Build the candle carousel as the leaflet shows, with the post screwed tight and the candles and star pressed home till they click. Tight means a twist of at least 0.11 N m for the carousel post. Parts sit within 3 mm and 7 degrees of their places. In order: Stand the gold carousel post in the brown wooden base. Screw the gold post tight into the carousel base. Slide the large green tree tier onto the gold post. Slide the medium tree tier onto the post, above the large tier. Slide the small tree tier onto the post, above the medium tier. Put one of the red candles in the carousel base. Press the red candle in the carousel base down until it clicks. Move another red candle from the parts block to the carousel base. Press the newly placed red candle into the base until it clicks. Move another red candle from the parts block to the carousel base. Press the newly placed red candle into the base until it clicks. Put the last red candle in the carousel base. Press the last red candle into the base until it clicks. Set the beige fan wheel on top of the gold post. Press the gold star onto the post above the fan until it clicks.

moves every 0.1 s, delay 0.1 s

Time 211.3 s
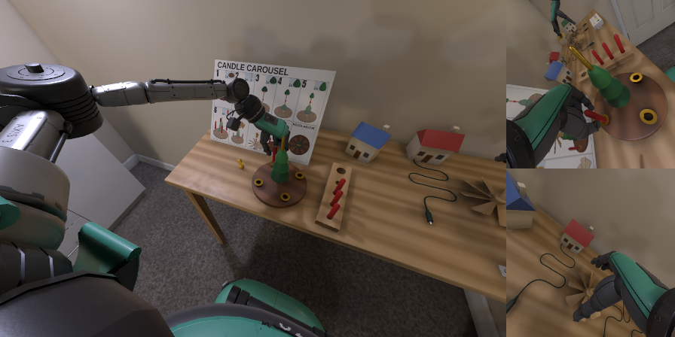C550 R644584309500600500537500593096t515488623i521606624m504607625r487607622l472604602e622531203 L510598347504600500402504521013t516473624i516435625m507455568r490459559l478459554e416530313 E523542

L499491500499500494500m500501504l501500502
L497484500497500489500r500501504l500500502
L495479501496500486500
L492479501496501485500m500499502
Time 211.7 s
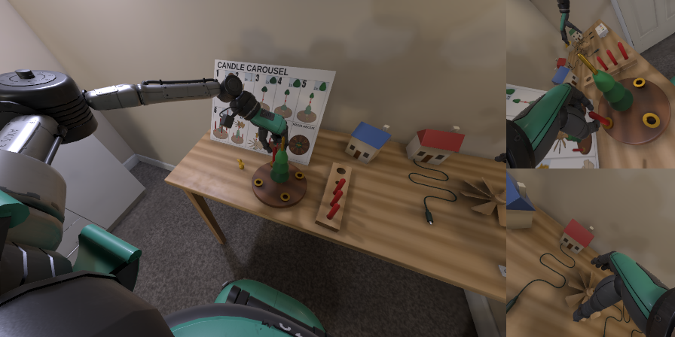C550 R644584309500600500537500593096t515488623i521606624m504607625r487607622l472604602e622531203 L510594347515599497403515520012t515472624i515434625m507457572r490460565l478460558e413532312 E523542

L486486503497501487500l501501501
L482494504497500490500r500500501
L487500502498500494500
L495503500
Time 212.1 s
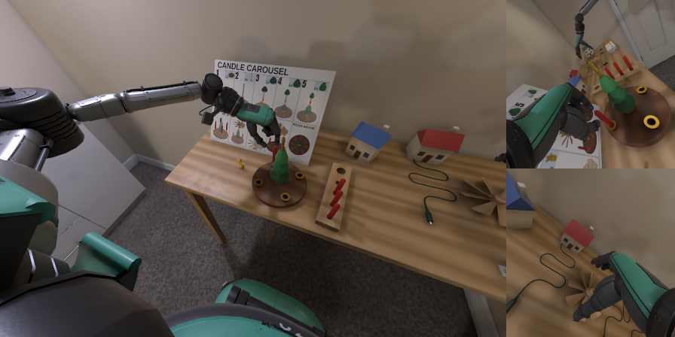C550 R644584309500600500537500593096t515488623i521606624m504607625r487607622l472604602e622531203 L505588348532594493408533520012t515472624i515434625m507456574r490460566l479461560e406536307 E523542

L500506500
L501507500
L500508500
L499510500
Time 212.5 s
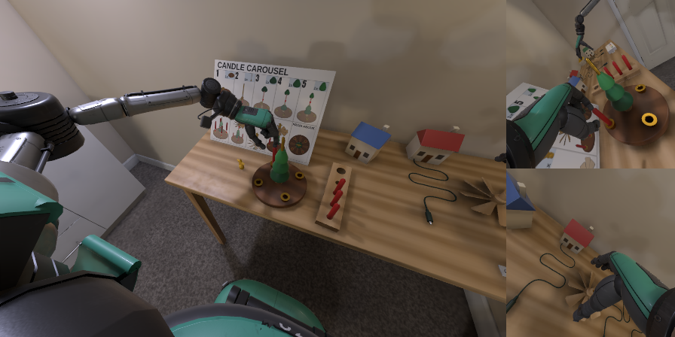C550 R644584309500600500537500593096t515488623i521606624m504607625r487607622l472604602e622531203 L505590348533594493408534520013t515472624i515434625m507456574r490460566l479461560e405537307 E523542

L499513500i500502500
L500515500e502501501
L500514500i501504500e503501502
Le502502501
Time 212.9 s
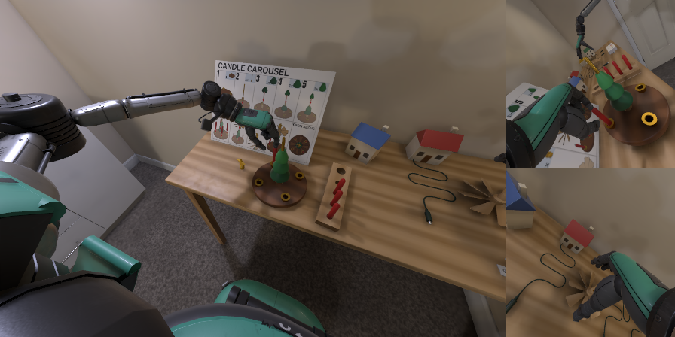C550 R644584310500600501537499593096t515488623i521606624m504607625r487607622l472604602e623532203 L505592349535593493409536520013t515472624i515432625m507456574r490460566l479461560e406538308 E523542

Li501505500
hold
L499511500t499504500i500500501
L499500500t499510500i500493501
L502486499t500510500i501491501
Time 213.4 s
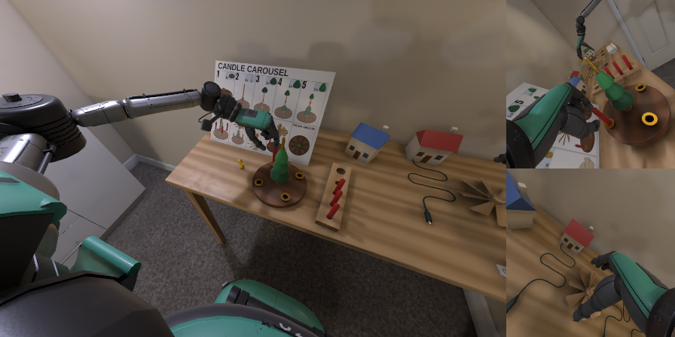C550 R644585310500600500537500593096t515488623i521606624m504607625r487607622l472604602e623532203 L505591349535593493409536520015t515474624i515432625m507456574r490460566l479461560e405538307 E523542

L513475494500502503500i500490500
L525471488501506504500i500495500e516484511
L537471481502509505500t500501500i500499499e526482516
L545472476502511506500e536482519
